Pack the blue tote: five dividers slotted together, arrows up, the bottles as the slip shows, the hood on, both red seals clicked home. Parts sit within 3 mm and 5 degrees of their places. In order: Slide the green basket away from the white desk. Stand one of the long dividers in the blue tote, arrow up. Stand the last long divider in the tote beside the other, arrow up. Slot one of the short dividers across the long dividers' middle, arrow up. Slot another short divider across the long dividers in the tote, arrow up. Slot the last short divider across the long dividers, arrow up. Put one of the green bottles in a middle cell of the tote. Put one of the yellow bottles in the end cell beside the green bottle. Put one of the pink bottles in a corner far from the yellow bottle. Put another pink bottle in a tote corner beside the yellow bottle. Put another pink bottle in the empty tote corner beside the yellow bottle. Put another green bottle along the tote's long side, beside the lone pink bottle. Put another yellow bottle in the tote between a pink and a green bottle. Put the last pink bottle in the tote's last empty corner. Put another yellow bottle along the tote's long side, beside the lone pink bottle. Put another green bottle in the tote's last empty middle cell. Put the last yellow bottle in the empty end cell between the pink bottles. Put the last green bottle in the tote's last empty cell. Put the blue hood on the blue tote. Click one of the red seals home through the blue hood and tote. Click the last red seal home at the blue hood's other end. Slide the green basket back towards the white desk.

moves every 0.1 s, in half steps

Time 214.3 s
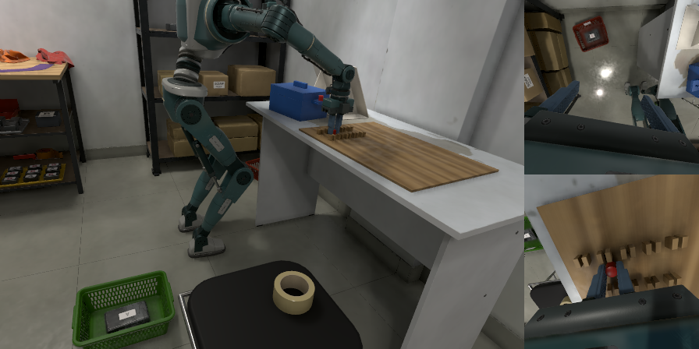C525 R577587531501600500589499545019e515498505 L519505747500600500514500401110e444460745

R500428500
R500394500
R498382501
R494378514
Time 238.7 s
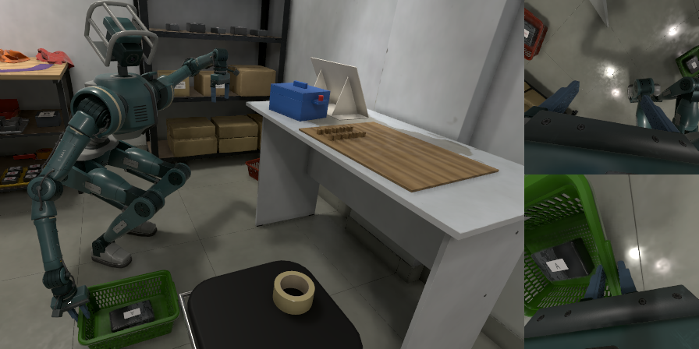C525 R356755459520598509410522462023e327638492 L459592659500600500454500411110e413561714

R569498530
R575498533e510504497
R582498537e515508499
R584498538e521510498
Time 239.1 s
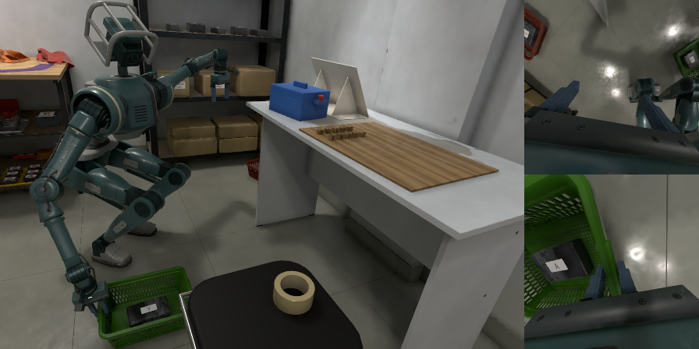C525 R371755466519598508410521461023e330639490 L459592659500600500454500411110e413561714

R582498537e525512501
R582498537503500496500
R582498537
R582498537
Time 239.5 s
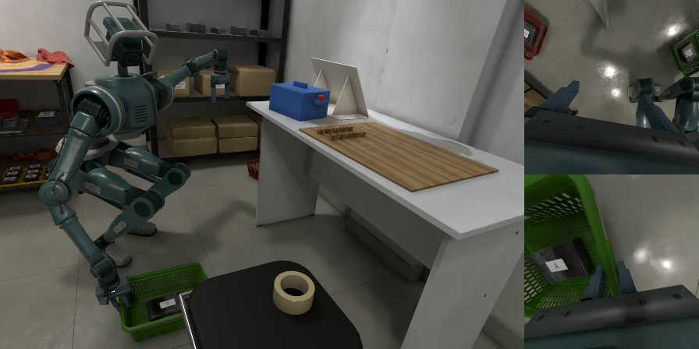C525 R388755473519598508410521462023e337642490 L459592659500600500454500411110e413561714

R580498538
R580498538
R580498538
R581498535
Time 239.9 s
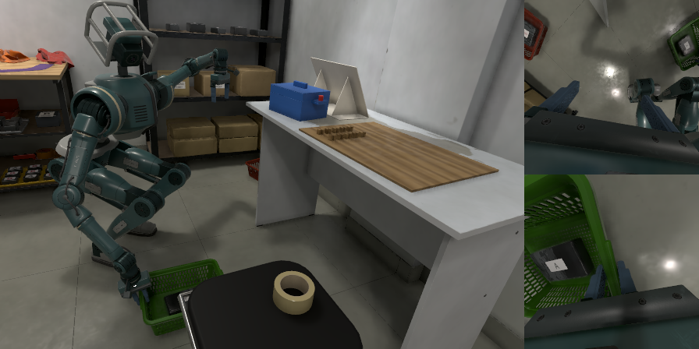C525 R405755481519598508410521461023e346646493 L459592659500600500454500411110e413561714

R579498536
R579498536
R579498536
R581498535
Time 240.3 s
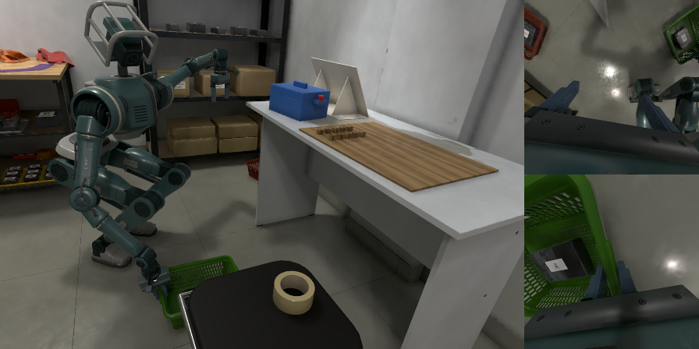C525 R421755488519598508410521462023e358650498 L459592659500600500454500411110e413561714

R581498535
R579498536
R579498536503500496500
R577498537
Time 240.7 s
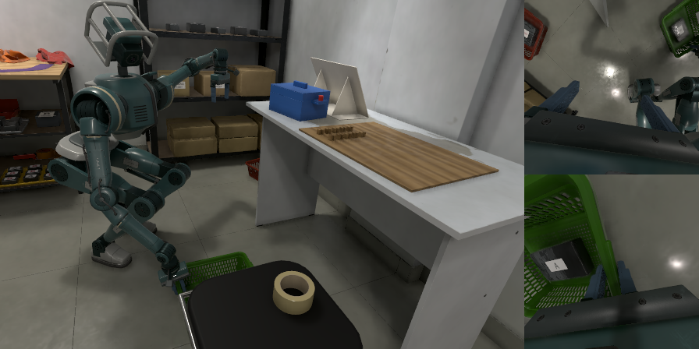C525 R438755495519598508410521462023e372651504 L459592659500600500454500411110e413561714

R568500532
R556500525503498496540
R532500515501498497540
R513500507501500497540
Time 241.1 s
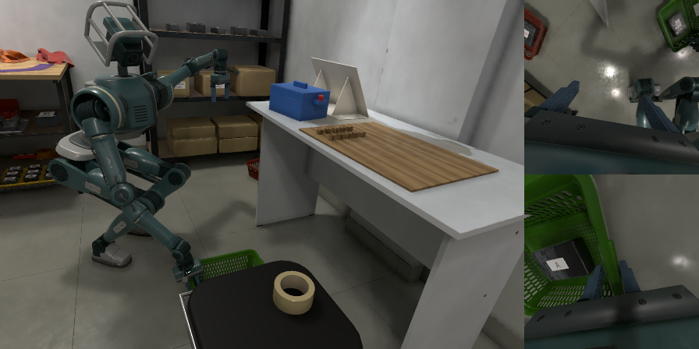C525 R449755500520598508410521461030e385650509 L459592659500600500454500411110e413561714

R500500500501500497536
hold
hold
hold
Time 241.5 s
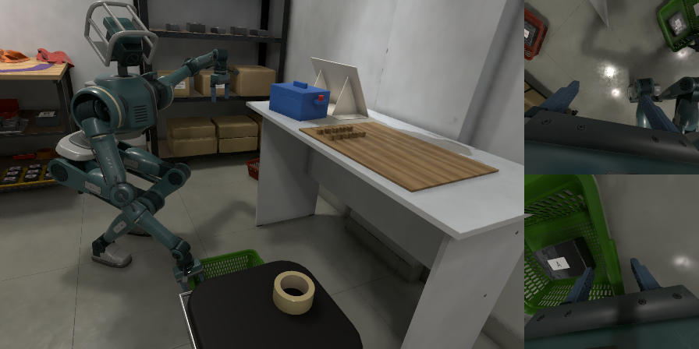C525 R450755501521597509411523461070e385650509 L459592659500600500454500411110e413561714

hold
hold
hold
R495476498
R488450495
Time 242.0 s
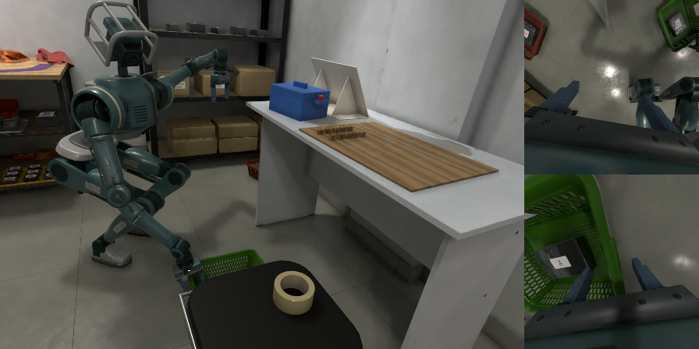C525 R449752500521597509411523461070e382650508 L459592659500600500454500411110e413561714

R483432493
R479426495e426498461
R470418498
R460414500
